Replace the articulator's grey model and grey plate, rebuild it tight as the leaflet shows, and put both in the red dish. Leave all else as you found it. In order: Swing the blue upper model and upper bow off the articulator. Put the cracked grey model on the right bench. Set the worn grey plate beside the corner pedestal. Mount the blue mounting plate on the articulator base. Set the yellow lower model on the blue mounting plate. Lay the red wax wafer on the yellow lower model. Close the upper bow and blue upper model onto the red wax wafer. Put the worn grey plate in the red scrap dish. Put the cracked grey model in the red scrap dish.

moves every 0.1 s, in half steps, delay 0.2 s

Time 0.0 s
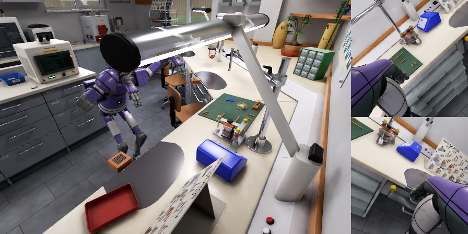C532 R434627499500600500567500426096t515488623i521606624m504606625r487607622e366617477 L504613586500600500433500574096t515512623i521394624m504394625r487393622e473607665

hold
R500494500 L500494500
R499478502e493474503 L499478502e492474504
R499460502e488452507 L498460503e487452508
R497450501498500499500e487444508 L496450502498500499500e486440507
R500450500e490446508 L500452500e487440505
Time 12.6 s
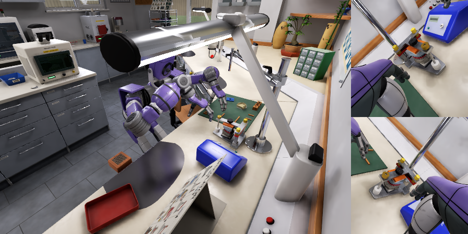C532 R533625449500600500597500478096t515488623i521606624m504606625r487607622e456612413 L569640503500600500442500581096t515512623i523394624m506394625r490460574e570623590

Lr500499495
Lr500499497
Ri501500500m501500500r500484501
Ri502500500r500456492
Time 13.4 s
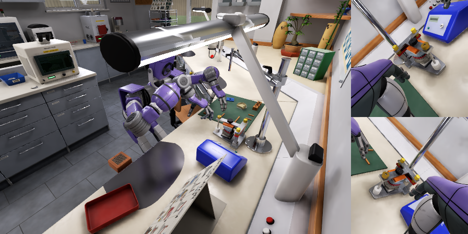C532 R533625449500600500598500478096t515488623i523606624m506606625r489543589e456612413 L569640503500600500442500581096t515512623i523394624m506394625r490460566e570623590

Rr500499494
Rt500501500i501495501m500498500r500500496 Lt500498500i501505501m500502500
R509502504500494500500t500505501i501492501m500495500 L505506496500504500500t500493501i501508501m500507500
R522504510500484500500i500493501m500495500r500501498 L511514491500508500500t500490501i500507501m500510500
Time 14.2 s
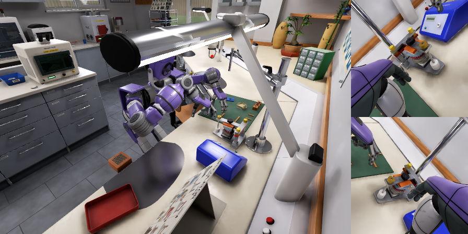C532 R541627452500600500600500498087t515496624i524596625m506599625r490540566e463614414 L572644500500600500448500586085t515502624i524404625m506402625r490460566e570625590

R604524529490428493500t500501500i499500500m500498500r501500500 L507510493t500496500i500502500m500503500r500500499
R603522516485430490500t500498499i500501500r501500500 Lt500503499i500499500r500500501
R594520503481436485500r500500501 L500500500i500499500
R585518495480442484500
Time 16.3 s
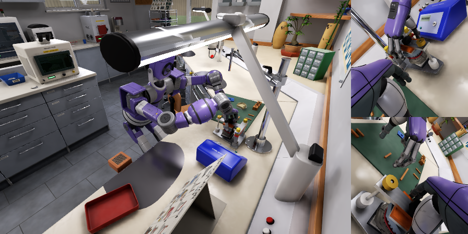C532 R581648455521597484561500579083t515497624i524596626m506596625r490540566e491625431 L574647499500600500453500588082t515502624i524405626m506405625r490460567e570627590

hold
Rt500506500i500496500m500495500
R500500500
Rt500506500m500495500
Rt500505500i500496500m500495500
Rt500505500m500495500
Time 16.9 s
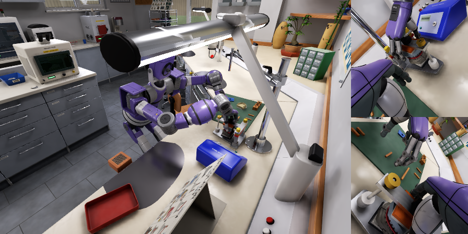C532 R581648455521597484561500579074t515503624i524592626m506592625r490540566e490625431 L574647499500600500453500588082t515502624i524405626m506405625r490460567e570627590

Rt500505500i500496500m500495500
Rt499500500i500496500m501500500
Ri500496500
Ri500496500
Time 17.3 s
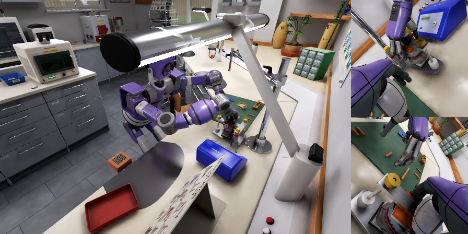C532 R581648455521597484561500579067t515506624i524588626m506588625r490540566e490625431 L574647499500600500453500588082t515502624i524405626m506405625r490460567e570627590

Ri500496500
Ri500496500
Ri500496500
Rt501515500i500494500m499493500r500500499
Rt502531497i499487499m499486498r500500497
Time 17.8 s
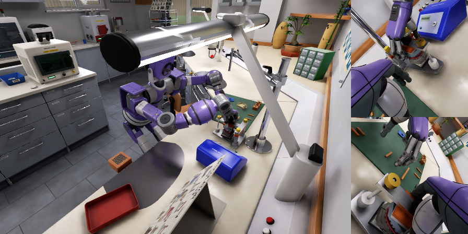C532 R581648455521597484561500579066t515505624i524583626m507589625r490540566e490625431 L574647499500600500453500588082t515502624i524405626m506405625r490460567e570627590

Rt503543491i498481497m499480496
Rt503541491i498481497r500500497
Rt503541490i498479496m500478495r500500497
hold
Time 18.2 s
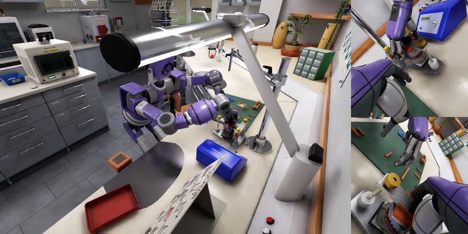C532 R581648455521597484561500579060t515509625i524582626m506587625r490540563e490625431 L574647499500600500453500588082t515502624i524405626m506405625r490460567e570627590

Rr500500497
hold
Rr500501497
R500492500
R500480500
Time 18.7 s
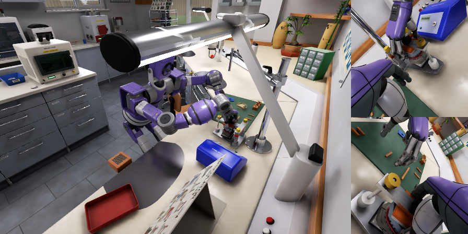C532 R581648455521597484561500579060t515509625i524582625m506587625r490541559e491625431 L574647499500600500453500588082t515502624i524405626m506405625r490460567e570627590

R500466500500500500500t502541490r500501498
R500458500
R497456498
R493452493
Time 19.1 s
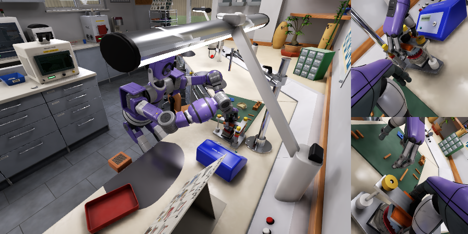C532 R581643455520597484561500579058t518510625i524581625m506586625r490542556e491622432 L574647499500600500453500588082t515502624i524405626m506405625r490460567e570627590

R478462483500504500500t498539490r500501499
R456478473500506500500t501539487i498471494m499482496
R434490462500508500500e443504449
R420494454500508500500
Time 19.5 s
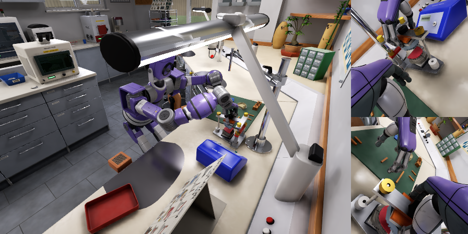C532 R576636452520597484563500578046t515517624i524579625m506578624r490543555e488620429 L574647499500600500453500588082t515502624i524405626m506405625r490460567e570627590

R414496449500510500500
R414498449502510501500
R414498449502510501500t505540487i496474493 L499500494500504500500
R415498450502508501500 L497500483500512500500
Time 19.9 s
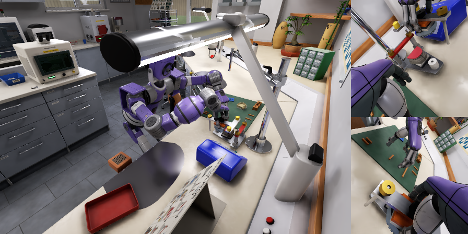C532 R556636441519596482569500573046t513516624i525578626m506577625r490543555e471623418 L574647498500600500453500588082t515502624i524405626m506405625r490460567e570627590

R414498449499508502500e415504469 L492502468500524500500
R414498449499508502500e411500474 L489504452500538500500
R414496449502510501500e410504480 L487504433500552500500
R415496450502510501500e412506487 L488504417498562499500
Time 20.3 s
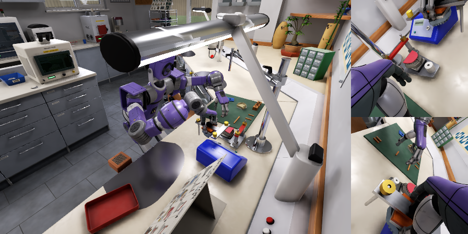C532 R540636432518596480573500569046t514516624i523578626m506577625r490543555e453625411 L572647492500600500469500595082t515502624i524405626m506405625r490460567e572628584

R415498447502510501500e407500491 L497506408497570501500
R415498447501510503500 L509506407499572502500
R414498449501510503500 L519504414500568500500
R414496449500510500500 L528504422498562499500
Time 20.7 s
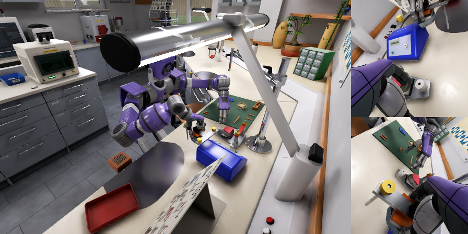C532 R523636421517597480577500563046t514516624i523578626m506577625r490543555e434625410 L572648474499600500515500599082t515502624i524405626m507405625r490460567e575631565

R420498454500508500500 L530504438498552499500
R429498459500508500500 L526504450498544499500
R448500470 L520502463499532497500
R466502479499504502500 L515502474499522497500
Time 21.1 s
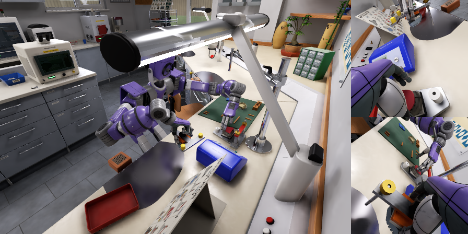C532 R506636412516596479581500558046t514516624i523578626m506577625r490543555e417625412 L577649460499600500553500585082t515502624i524405626m507405625r490460567e573629544

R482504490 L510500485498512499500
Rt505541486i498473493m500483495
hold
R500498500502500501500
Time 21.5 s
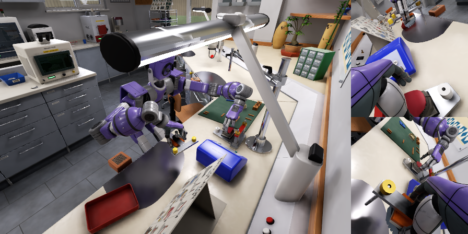C532 R501637409515596478582500557046t514516624i523578626m506577625r490543555e412624414 L579649456499600500562501579082t515502624i524405626m507405625r490460567e571627537

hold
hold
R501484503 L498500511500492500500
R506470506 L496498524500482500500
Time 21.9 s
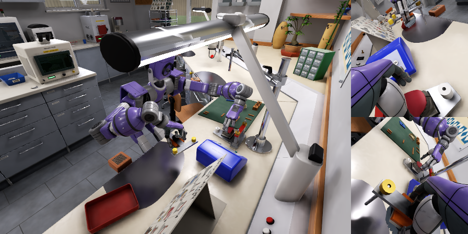C532 R501637409514597479582500557046t515516624i524578626m506577625r490543555e412624413 L579649456500600500562501579082t515502624i524405626m507405625r490460567e571627537

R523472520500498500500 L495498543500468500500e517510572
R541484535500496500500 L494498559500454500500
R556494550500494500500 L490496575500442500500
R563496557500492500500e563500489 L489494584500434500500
